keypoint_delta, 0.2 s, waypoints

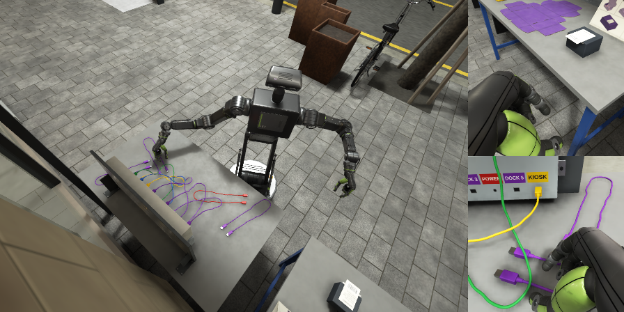R -392 1261 821, 33 79 -51, -84 0 -54, 18, tips 15 24 124, 15 70 125, 6 43 74, -10 40 66, -21 39 59. L 709 1129 546, -49 80 -33, -55 0 84, 18, tips 15 -24 124, 15 -70 125, 7 -43 74, -10 -41 66, -21 -39 59. Base. Camera 1310, 6 82 57, 100 -8 0

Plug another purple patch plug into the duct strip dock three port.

R501501500498500500498500500t500500500i500500500m500500500r500500500l500500500 L500500500503500496498500503t500500500i500500500m500500500r500500500l499500500 B500500500
